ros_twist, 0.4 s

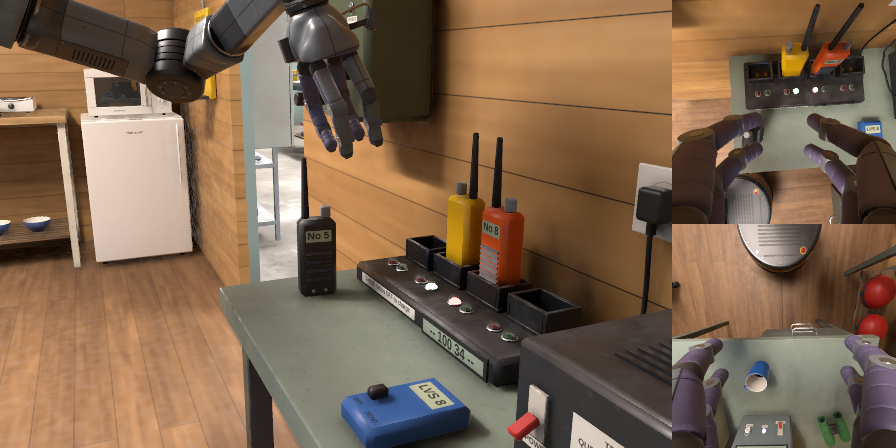R 617 17 282, 0 0 -100, 0 100 0, 151, tips 22 -87 176, 22 87 176, -22 87 176, -22 -87 176. L 437 739 258, 4 31 -95, 100 -9 1, 56, tips 22 38 176, 22 -37 176, -22 -38 176, -22 37 175. Camera 1254 396 364, -90 35 -25, 37 93 -1

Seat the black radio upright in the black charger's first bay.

right_twist: {linear: {x: 0.000, y: 0.000, z: 0.000}, angular: {x: 0.00, y: 0.00, z: 0.00}}
right_gripper: {position: 0.151}
right_thumb: {thumb_x: 0.000, thumb_y: 0.000, thumb_z: 0.000}
right_index: {index_x: 0.000, index_y: 0.000, index_z: 0.000}
right_middle: {middle_x: 0.000, middle_y: 0.000, middle_z: 0.000}
right_ring: {ring_x: 0.000, ring_y: 0.000, ring_z: 0.000}
left_twist: {linear: {x: -0.170, y: -0.053, z: 0.001}, angular: {x: -0.33, y: 0.02, z: -0.05}}
left_gripper: {position: 0.056}
left_thumb: {thumb_x: 0.000, thumb_y: 0.000, thumb_z: 0.000}
left_index: {index_x: 0.000, index_y: 0.000, index_z: 0.000}
left_middle: {middle_x: 0.000, middle_y: 0.000, middle_z: 0.000}
left_ring: {ring_x: 0.000, ring_y: 0.000, ring_z: 0.000}
